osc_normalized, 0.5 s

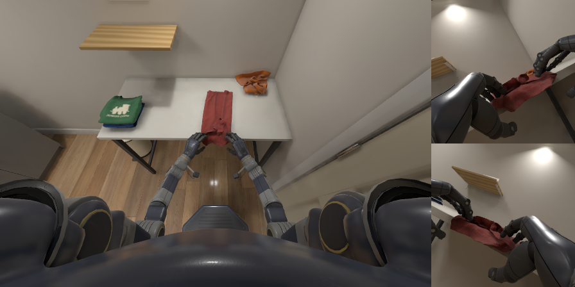R 510 -68 -10, 66 50 -55, 54 18 82, 69, tips 15 6 125, 21 83 125, 4 96 125, -13 85 122, -27 82 111. L 514 63 -9, 66 -51 -55, -54 18 -82, 58, tips 15 -10 124, 21 -82 125, 4 -83 125, -13 -82 121, -28 -83 109. Base. Head 0 60. Camera 99 0 695, 50 0 -87, 0 -100 0

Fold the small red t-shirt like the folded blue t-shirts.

[0.029, -0.001, 0.045, 0.000, 0.000, 0.000, -0.22, 0.000, 0.033, 0.000, 0.000, -0.049, 0.000, 0.000, 0.000, 0.000, 0.000, -0.048, 0.000, -0.001, 0.031, -0.003, 0.024, -0.001, 0.040, 0.000, 0.000, 0.000, 0.12, 0.000, -0.036, 0.000, 0.000, 0.048, 0.000, 0.001, 0.047, 0.000, 0.000, 0.046, 0.000, 0.000, 0.064, -0.001, 0.000, 0.000, 0.000, 0.000, 0.000]
